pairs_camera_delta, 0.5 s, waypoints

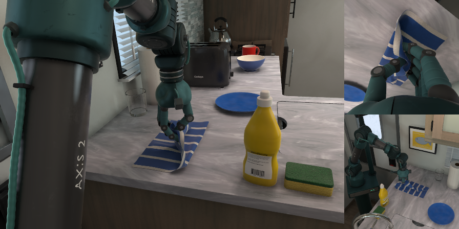R 12 44 728, 8 91 41, -98 14 -11, 0, tips 0 0 140, 35 1 144, 12 11 147, -12 11 147, -35 1 144. Camera 1331, -8 -91 -41

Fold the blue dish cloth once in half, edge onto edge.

position x=-27 y=+13 z=+4 rotation rx=-1.6 ry=-15.8 rz=-7.1 thumb thumb_x=+0 thumb_y=+9 thumb_z=-5 index index_x=+0 index_y=+1 index_z=+0 middle middle_x=+0 middle_y=-11 middle_z=-4 ring ring_x=+0 ring_y=-11 ring_z=-4 little little_x=+0 little_y=+1 little_z=+0
